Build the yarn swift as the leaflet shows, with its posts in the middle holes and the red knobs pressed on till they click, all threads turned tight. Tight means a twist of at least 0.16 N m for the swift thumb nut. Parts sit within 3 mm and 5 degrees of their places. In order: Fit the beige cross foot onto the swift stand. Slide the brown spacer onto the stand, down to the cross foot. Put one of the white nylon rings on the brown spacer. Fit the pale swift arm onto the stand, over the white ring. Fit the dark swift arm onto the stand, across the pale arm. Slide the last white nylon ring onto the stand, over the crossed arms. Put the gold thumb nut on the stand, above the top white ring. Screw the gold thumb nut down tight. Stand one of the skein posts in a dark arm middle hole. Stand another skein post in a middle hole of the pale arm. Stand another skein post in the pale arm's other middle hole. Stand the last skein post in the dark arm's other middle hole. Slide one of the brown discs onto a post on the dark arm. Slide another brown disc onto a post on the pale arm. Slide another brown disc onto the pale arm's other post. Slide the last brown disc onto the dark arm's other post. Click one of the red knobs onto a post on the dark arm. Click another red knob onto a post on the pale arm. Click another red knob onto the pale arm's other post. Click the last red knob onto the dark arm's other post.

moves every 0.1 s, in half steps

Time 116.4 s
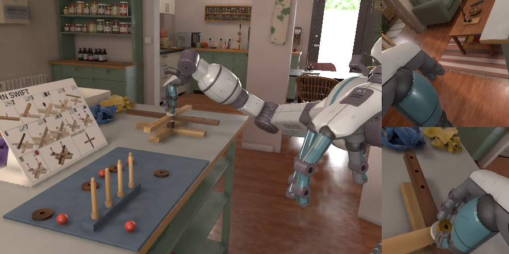C517 R480593633497600500459499591020t522538653i534578654m508579654e591598620 L560562379500600500590500545119t521514652i530370654m506370654e653538302

R502498501501476498500t501500500e511500504
R502498501501422498500t501500500i500501500m500501500
R503500499501392498500t500500499i500501500
R502502501500386500500t499499500i500502500m500502500
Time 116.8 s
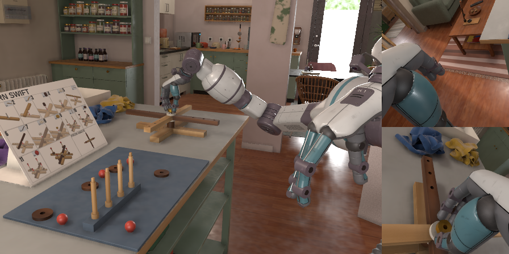C517 R480593633499600501427499569023t523537653i534580654m508581655e596602620 L560562379500600500590500545119t521514652i530370654m506370654e653538302

R500502500497388501500t499494500i500505500m500505500
R499502502497390501500t499493500m500505500
R501500503497388501500m500503500
R501500503497388501500t500498500
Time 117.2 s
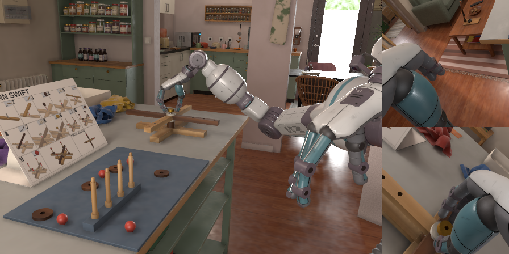C517 R480593633499600501400500498035t521530653i534585654m508586655e596604619 L560562379500600500590500545119t521514652i530370654m506370654e653538302

R499500502497388501500m501499500
R497500501497388501500t500501500
R499500502498386499500
R500498500500386500500t500505500i500496500m500496500
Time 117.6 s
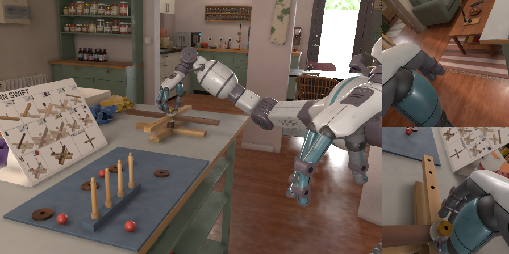C517 R480593634499600500431500428034t521530653i534585654m509585654e586592620 L560562379500600500590501545119t521514652i530370654m506370654e653538302

R500496500500390500500m500495500
R499496502498422499500i500496500m500495500
R499496502498468499500t500499500i500496500m500495500
R500500500499526497500i500496500e518522505
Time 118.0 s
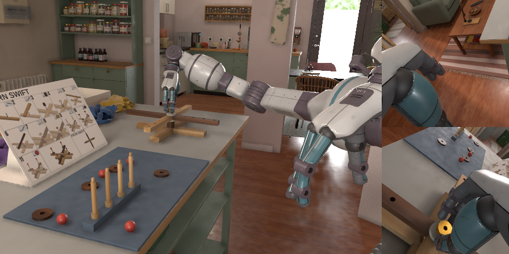C517 R480593633499600500477499403025t522534653i534580654m509579655e576575618 L560562379500600500590500545119t521514652i530370654m506370654e653538302

R501500498500576500500t500509498i499497499m499496498
R503502499500606500500t502521495i498493498m499492497
R503500499499616502500t503531490i498489496m499487494
R501498498498614504500t504531489i498486496m499486494e572590503
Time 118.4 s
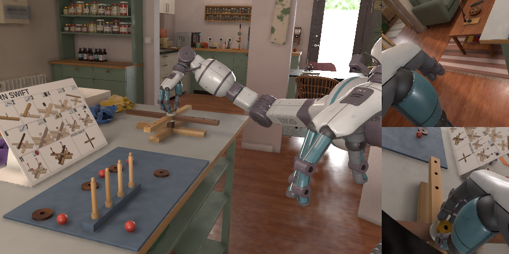C517 R480593634500600500424500436019t521537653i533578654m509577654e587593620 L560562379500600500590500545119t521514652i530370654m506370654e653538302

R501498498498612504500t504529490
R500498496499610502500t503525492i498488496m500488495
R499498497501610503500t503521493i499489496
R500498496501610503500t502519495i499491497m500491497
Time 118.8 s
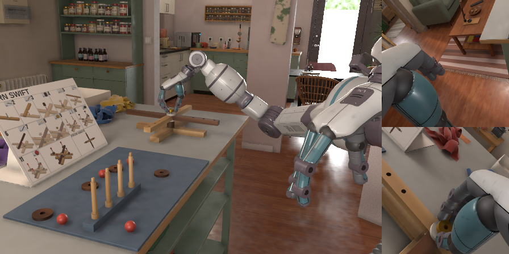C517 R480593634500600499400500508019t521538653i533577654m509577654e597604620 L560562379500600500590500545119t521514652i530370654m506370654e653538302

R500498496501610503500t502516495i499492497m500492497
R500498496502610501500t501514496i498493498m500493497
R499498497502614501500t501512497m500493497
R499498497502612501500t501509498i499494499m500494498e455444503
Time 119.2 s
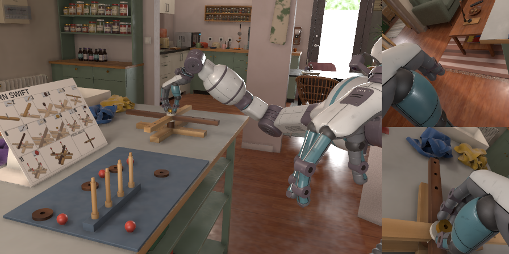C517 R480593633498600499435499576020t521538653i534578654m509578654e595601620 L560562379500600500590500545119t521514652i530370654m506370654e653538302

R499496497503574499500t500504499i500497499m500497499
R499496497501524498500t500501500i501500500m499500500
R501498498501460498500t501500500i500501500m500501500
R501498498501412498500
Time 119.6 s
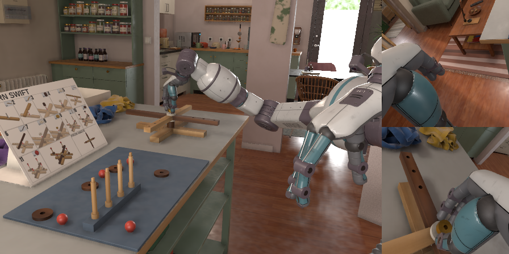C517 R480593633498600500452499588022t521536653i534579654m509579655e592598620 L560562379500600500590500545119t521514652i530370654m506370654e653538302

R502500501501390498500t500499500i500501500
R500500500500388500500t500497499i500503499m500502499e530532498
R500502500499388502500t500495500i500506500m500506500
R500502500499390502500m500507499
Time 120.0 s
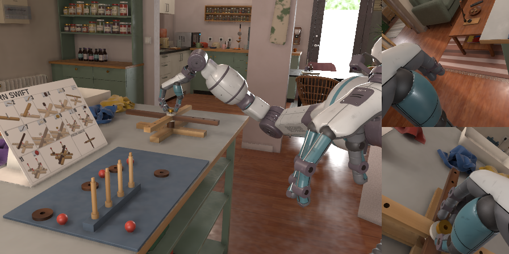C517 R480593633499600501405499530028t522534653i534583654m509582654e598604620 L560562379500600500590500545119t521514652i530370654m506370654e653538302

R501500503497390501500i500502501m500505500
R499500502497390501500m500501500
R499500502498390499500t500499500
R499500502498388499500
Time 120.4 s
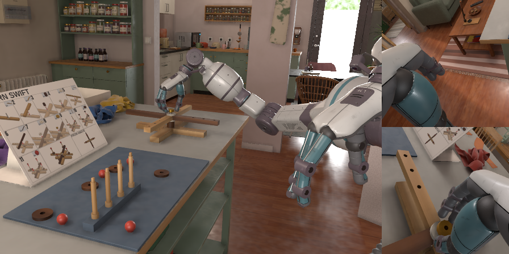C517 R480593633499600501411499455033t522532653i534585655m509586654e592598620 L560562379499600500590501545119t521514652i530370654m506370654e653538302

R499498502498386499500t500502500i499497500m500498500
R499498502498386499500t500504500i499494499m500495500
R500496500499396497500i500494499
R500494500499434497500t500503500i500495500m500495500
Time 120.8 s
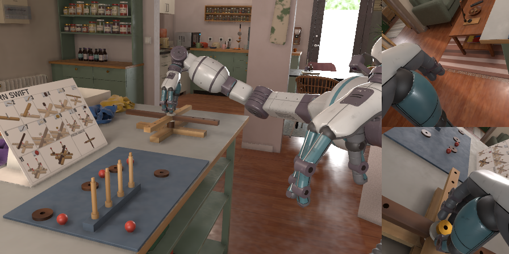C517 R480593633498600500468499405026t522534653i534580654m509582654e578579619 L560562379500600500590501545119t521514652i530370654m506370654e653538302

R500496500501474498500t500499500m500495500
R502500501t500507498i499498499m500497499
Rt501518495i499494497m499494497
R500500500498506499500t501519495m499494497
